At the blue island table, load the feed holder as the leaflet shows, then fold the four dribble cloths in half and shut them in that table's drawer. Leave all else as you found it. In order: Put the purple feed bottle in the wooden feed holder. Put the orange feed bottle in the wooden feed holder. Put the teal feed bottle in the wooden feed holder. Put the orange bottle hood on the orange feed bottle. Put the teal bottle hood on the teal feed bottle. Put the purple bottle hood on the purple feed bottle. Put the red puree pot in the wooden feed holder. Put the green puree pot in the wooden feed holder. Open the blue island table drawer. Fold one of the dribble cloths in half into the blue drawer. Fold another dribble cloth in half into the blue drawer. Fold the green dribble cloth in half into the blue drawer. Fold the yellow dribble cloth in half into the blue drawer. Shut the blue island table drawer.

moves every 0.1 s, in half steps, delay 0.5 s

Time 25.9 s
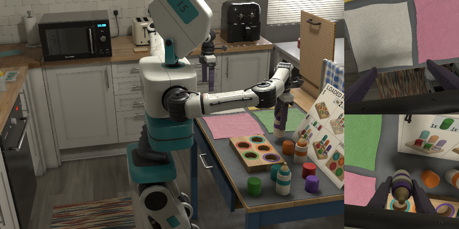C525 R615707661500600500518500402049e580642595 L542692753500600500517500402128e475626788

R472500433
R472500433
R474498433
R474498433
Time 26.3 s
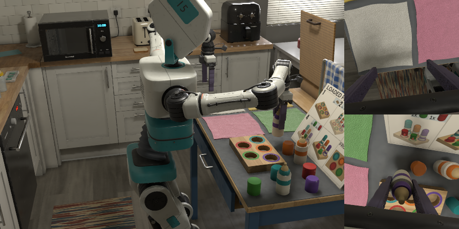C525 R611702651501600500518500402049e578638583 L542692753500600500517500402128e475626788

R472500433
R475502437
R483510453
R489518472
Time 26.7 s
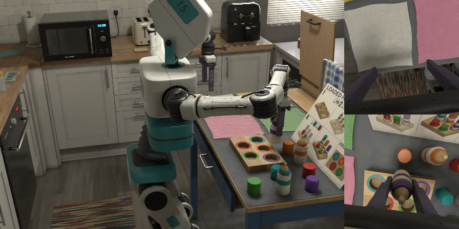C525 R604702634500600501518500402049e574639567 L542692753500600500517500402128e475626788

R489522480
R492520482
R496512489
R499504496
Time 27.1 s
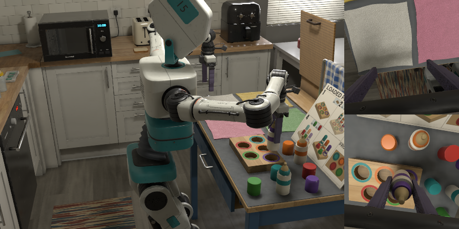C525 R599702621500600501518501402049e566640553 L542692753500600500517500402128e475626788

hold
hold
R499506498
R499512498
